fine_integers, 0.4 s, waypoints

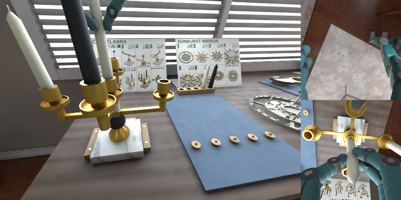R 428 -108 301, 0 2 -100, 27 96 2, 6, tips 0 -13 145, 12 10 146, -12 11 146. L 221 468 396, 0 0 -100, 0 -100 0, 126, tips 0 75 145, 12 -74 147, -12 -74 147. Base. Head -34 30. Camera 182 -50 278, 72 -48 -50, -56 -83 0
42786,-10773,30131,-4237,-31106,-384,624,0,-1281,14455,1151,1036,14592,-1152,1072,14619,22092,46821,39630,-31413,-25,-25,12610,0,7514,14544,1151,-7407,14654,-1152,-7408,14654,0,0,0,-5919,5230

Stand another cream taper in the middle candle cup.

42775,-10767,28039,-4233,-31103,-387,0,0,119,13787,1152,-153,14098,-1151,-97,14145,22085,46820,39631,-31412,-23,-24,12610,0,7514,14544,1151,-7407,14653,-1152,-7407,14653,4,12,1,-5916,5230
